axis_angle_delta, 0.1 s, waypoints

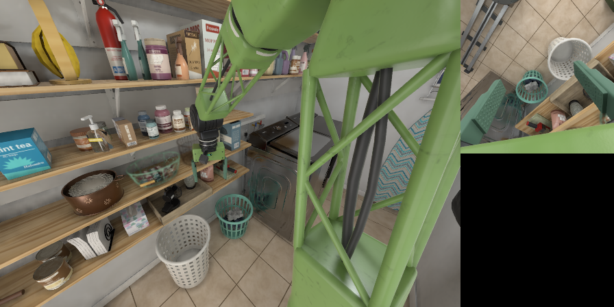R 531 165 512, 0 0 -100, 0 100 0, 104. Base. Camera 29 178 887, 86 -16 -48, -18 -98 0

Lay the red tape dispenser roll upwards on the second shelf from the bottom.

position: 0.0 0.1 0.0; rotation: -0.96 -0.29 0.04 0.2
base: -1.5 2.0 -5.0
